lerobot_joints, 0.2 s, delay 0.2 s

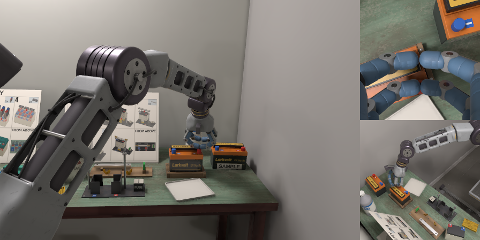R joints -54 40 65 11 49 67, 753 657 111, 14 44 -89, 95 -31 0, 0, tips 18 -9 130, 18 8 130, -18 7 131, -18 -7 131. Torso joints 213. Camera 565 -303 454, 11 96 -25, 99 -10 4
{"j1.pos": -54.0, "j2.pos": 40.3, "j3.pos": 65.5, "j4.pos": 11.2, "j5.pos": 48.8, "j6.pos": 66.5, "grip.pos": 0, "thumb_x.pos": 18.4, "thumb_y.pos": -8.8, "thumb_z.pos": 130.4, "index_x.pos": 18.4, "index_y.pos": 7.5, "index_z.pos": 130.5, "middle_x.pos": -18.4, "middle_y.pos": 7.5, "middle_z.pos": 130.6, "ring_x.pos": -18.4, "ring_y.pos": -7.5, "ring_z.pos": 130.7, "t1.pos": 212.6}

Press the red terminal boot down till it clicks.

{"j1.pos": -53.9, "j2.pos": 41.2, "j3.pos": 67.9, "j4.pos": 11.8, "j5.pos": 45.7, "j6.pos": 65.6, "grip.pos": 0, "thumb_x.pos": 18.4, "thumb_y.pos": -6.1, "thumb_z.pos": 129.9, "index_x.pos": 18.4, "index_y.pos": 2.1, "index_z.pos": 129.2, "middle_x.pos": -18.4, "middle_y.pos": 2.6, "middle_z.pos": 129.1, "ring_x.pos": -18.4, "ring_y.pos": -2.4, "ring_z.pos": 129.1, "t1.pos": 212.4}
